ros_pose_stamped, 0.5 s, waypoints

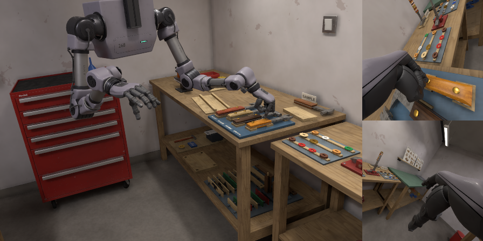R 494 -250 277, 53 18 -83, 82 13 56, 96, tips 15 -12 123, 26 105 124, 5 106 125, -16 106 122, -40 102 103. L 547 399 63, 1 0 -100, -90 -43 -1, 0, tips 21 -44 80, 20 -44 124, 5 -44 75, -11 -40 67, -27 -38 59. Base. Camera 1311 -785 606, -71 60 -36, 67 74 -8
right_pose: {position: {x: 0.4940, y: -0.2498, z: 0.2767}, orientation: {x: 0.610, y: 0.735, z: 0.251, w: 0.155}}
right_gripper: {position: 0.0960}
right_thumb: {thumb_x: 0.0150, thumb_y: -0.0121, thumb_z: 0.1231}
right_index: {index_x: 0.0259, index_y: 0.1054, index_z: 0.1244}
right_middle: {middle_x: 0.0050, middle_y: 0.1063, middle_z: 0.1253}
right_ring: {ring_x: -0.0161, ring_y: 0.1062, ring_z: 0.1217}
right_little: {little_x: -0.0397, little_y: 0.1020, little_z: 0.1032}
left_pose: {position: {x: 0.5471, y: 0.3993, z: 0.0627}, orientation: {x: -0.846, y: 0.533, z: -0.003, w: 0.002}}
left_gripper: {position: 0.0000}
left_thumb: {thumb_x: 0.0210, thumb_y: -0.0437, thumb_z: 0.0804}
left_index: {index_x: 0.0202, index_y: -0.0443, index_z: 0.1235}
left_middle: {middle_x: 0.0050, middle_y: -0.0440, middle_z: 0.0748}
left_ring: {ring_x: -0.0113, ring_y: -0.0398, ring_z: 0.0665}
left_little: {little_x: -0.0270, little_y: -0.0376, little_z: 0.0593}
base: {forward: 0.0000, left: 0.0000, turn_left: 0.000}

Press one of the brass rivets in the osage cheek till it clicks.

right_pose: {position: {x: 0.4940, y: -0.2499, z: 0.2759}, orientation: {x: 0.610, y: 0.736, z: 0.250, w: 0.155}}
left_pose: {position: {x: 0.5443, y: 0.3991, z: 0.0507}, orientation: {x: -0.847, y: 0.532, z: -0.002, w: -0.003}}
left_thumb: {thumb_x: 0.0212, thumb_y: -0.0441, thumb_z: 0.0803}
left_index: {index_x: 0.0204, index_y: -0.0477, index_z: 0.1251}
left_middle: {middle_x: 0.0050, middle_y: -0.0436, middle_z: 0.0751}
left_ring: {ring_x: -0.0117, ring_y: -0.0395, ring_z: 0.0668}
left_little: {little_x: -0.0270, little_y: -0.0375, little_z: 0.0600}
base: {forward: 0.0005, left: 0.0000, turn_left: 0.000}
